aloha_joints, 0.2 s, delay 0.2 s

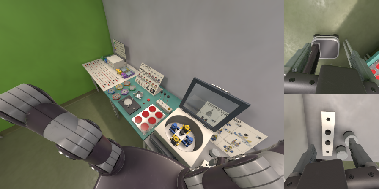R joints 58 24 45 106 3 6 -41, 211 -430 960, 0 1 -100, -34 -94 -1, 78. L joints 82 13 27 119 0 21 -2, 101 484 1067, 0 1 -100, 98 -18 0, 94. Torso joints 854. Base. Camera 17 21 1730, 66 18 -73, 26 -97 0
[1.432, 0.233, 0.469, 2.069, -0.001, 0.362, -0.039, 1.00, 1.017, 0.412, 0.777, 1.849, 0.048, 0.111, -0.722, 0.83, 0.854, 0.000, 0.000, 0.000]

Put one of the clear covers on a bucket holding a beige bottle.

[1.431, 0.246, 0.443, 2.085, -0.002, 0.357, -0.037, 1.00, 1.275, 0.653, 0.813, 1.681, -0.032, -0.001, -1.006, 0.83, 0.853, 0.000, 0.000, 0.000]
